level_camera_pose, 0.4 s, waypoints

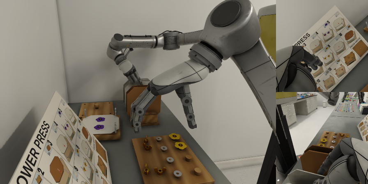R 17 271 925, 56 82 10, 18 0 -98, 3, tips 16 37 135, 17 64 136, 7 47 80, -11 44 72. L 64 196 357, 0 100 0, 100 0 5, 104, tips 9 10 133, 25 -112 135, 6 -113 135, -11 -113 131. Base. Camera 454, 1 33 94, 100 -2 0
R504568481556582510518500402003t500500500i500500500m500500500r500500500 L516549339500600500600500505104t500500500i500500500m500500500r500500500 B500500500

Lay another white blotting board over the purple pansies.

R504568481556582510518500402000t501503500i500498500
